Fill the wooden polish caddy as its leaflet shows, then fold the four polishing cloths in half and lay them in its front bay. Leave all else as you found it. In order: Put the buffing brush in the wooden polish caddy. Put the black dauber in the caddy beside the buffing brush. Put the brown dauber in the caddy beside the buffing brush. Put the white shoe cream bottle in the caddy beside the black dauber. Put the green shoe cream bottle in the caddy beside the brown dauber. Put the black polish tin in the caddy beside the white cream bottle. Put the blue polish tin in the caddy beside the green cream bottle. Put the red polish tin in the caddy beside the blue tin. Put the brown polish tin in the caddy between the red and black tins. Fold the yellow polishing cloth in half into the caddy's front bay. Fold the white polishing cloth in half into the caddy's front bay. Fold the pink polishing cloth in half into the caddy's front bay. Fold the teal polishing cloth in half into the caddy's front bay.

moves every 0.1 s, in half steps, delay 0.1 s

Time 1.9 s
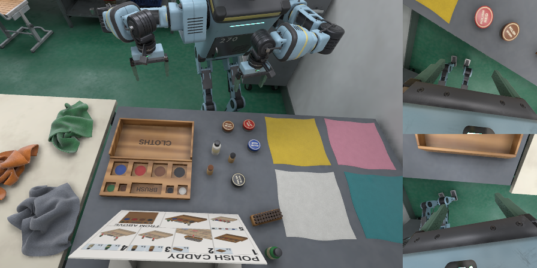C556 R456644415500600501404500473110e410616470 L559657417500600500404500473110e631611443

hold
B501499498
B503496493
B507491487
B511486481
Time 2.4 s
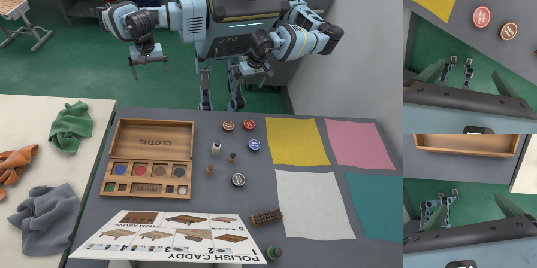C556 R452643415500600500403500475110e407616471 L556657415500600500403500475110e628611439

B514482474
B516478468
B519475463
B521472458
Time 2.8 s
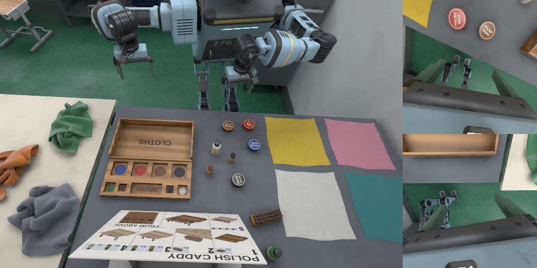C556 R435644415500600501401500484110e396616475 L538657406500600500401500484110e613611423

B523469454
B525466450
B527464448
B528462445
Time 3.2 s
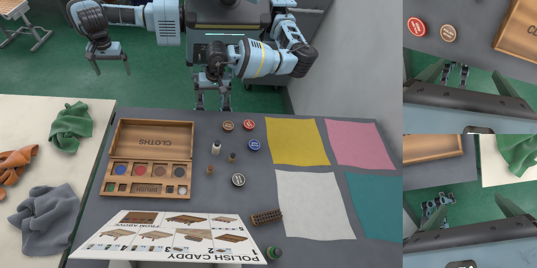C556 R409644419500600501400500499110e379616484 L509657394500600500400500499110e585611400

B528461443
B528460443
B528461443
B528462444
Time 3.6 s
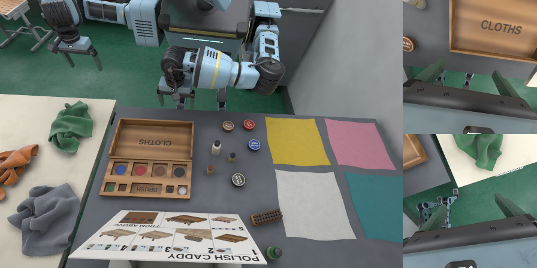C556 R379644428500600501401500516110e360616497 L473657386501600500401500516110e550611379

B527463446
B526464449
B524467453
B522470456
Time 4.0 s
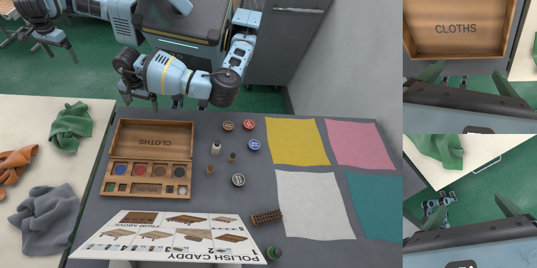C556 R353644441500600501405500532110e346616512 L440657385501600500405501532110e514611366

B520473460
B518477464
B515481471
B512484477
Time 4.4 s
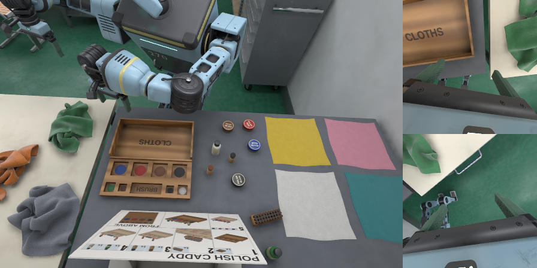C556 R337644452501600500409500542110e338616524 L417657387501600500409501542110e489611360

B509488483
B506493489
hold
hold
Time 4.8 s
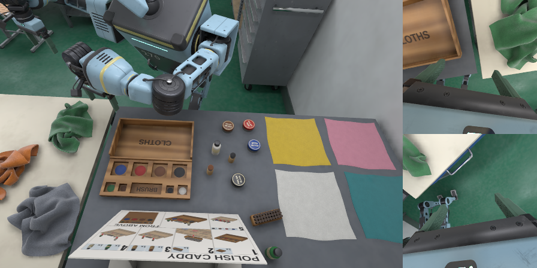C556 R332644456501600500411500545110e335616528 L409657388501600500411501545110e480611358

hold
hold
hold
hold
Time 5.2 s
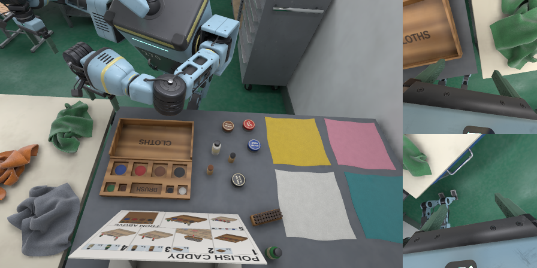C556 R332644456500600501411500545110e335616528 L410657388500600500411500545110e481611358

hold
L509500492500502500500
L520500484500506500495
L541502467500510500500
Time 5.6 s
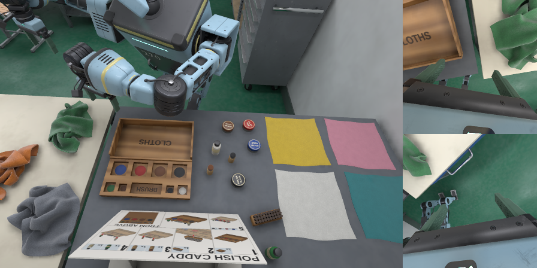C556 R332644456500600500411500545110e335616528 L412657386500600500412500547105e483611357

L558502454500514500496
L569502445500516500500
L574504443500518500495
L575504441500518500500e584502477
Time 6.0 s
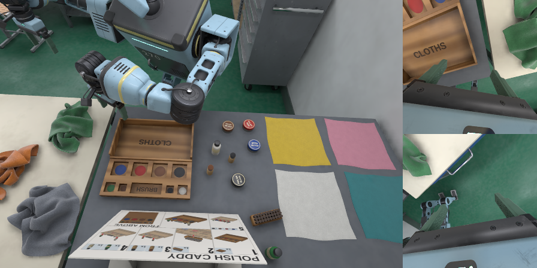C556 R332644456500600500411500545110e335616528 L426658375500600500418500557096e499613351

L574502443500518500496
L575502441500518500500
L575504441501518498496
L575502441499518497500
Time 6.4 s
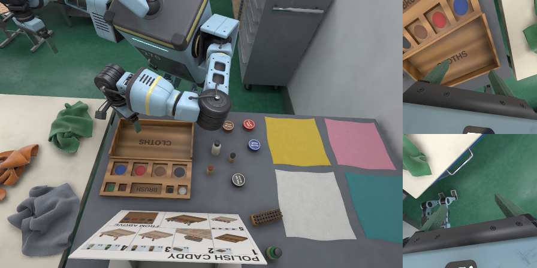C556 R332644456500600500411500545110e335616528 L442659362500600501426499568088e518615348

L575502441498518499495
L575502441500518500500e580500506
L575504441501518498496
L575504441501518498500
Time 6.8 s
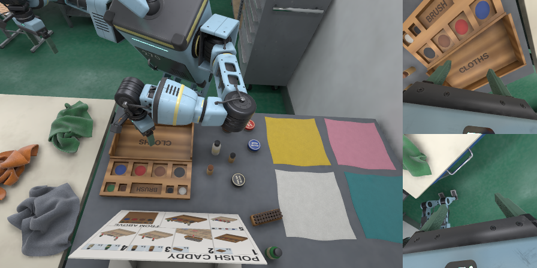C556 R332644456500600500411500545110e335616528 L459659349500600500437500578079e535616349

L574502443500518500496
L575502441498518499500
L573502440498516499496
L569502445500516500500e551496519
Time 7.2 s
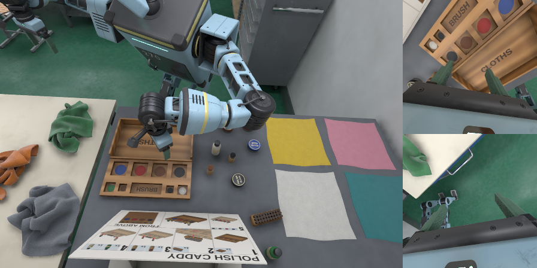C556 R332644456500600500411500545110e335616528 L475660336500600500448500585071e550617352

L563502451500516500500
L546502463498512499500
L529502478
L511500491500502500500
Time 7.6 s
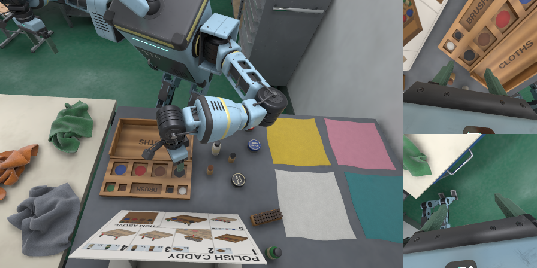C556 R332644456500600501411500545110e335616528 L485660328500600500455500589071e557617355

L503500497
hold
hold
L509500497
L522500491501502498500
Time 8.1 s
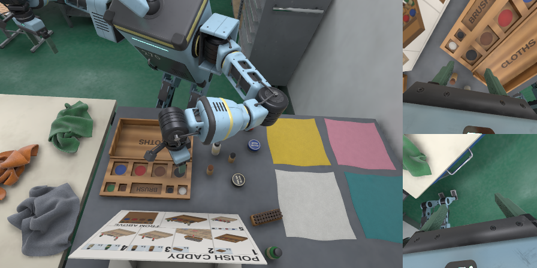C556 R332644456500600501411500545110e335616528 L486660327500600500456500590071e558617356

L543502479501504498500
L561502470500506500500
L575502466500506500500
L580502463498506499500
